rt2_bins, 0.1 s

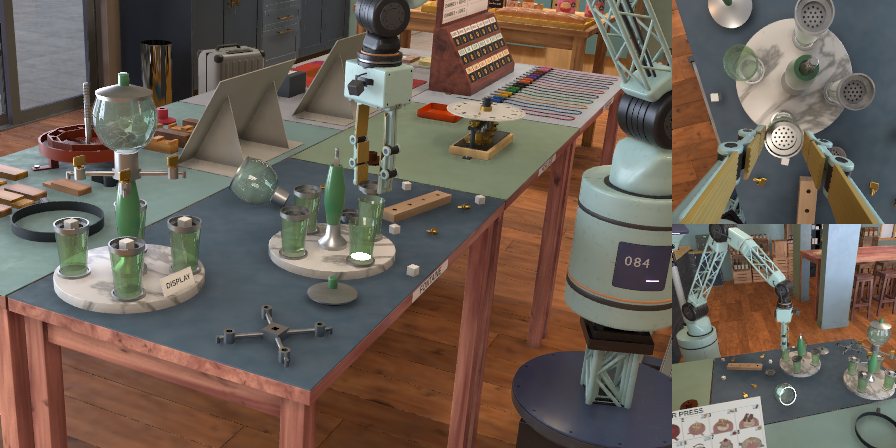R 400 -645 153, -1 1 -100, -66 -75 0, 58. Camera 2210 -547 738, -93 -9 -36, -11 99 5

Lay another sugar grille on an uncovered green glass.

0 128 128 127 128 128 128 172
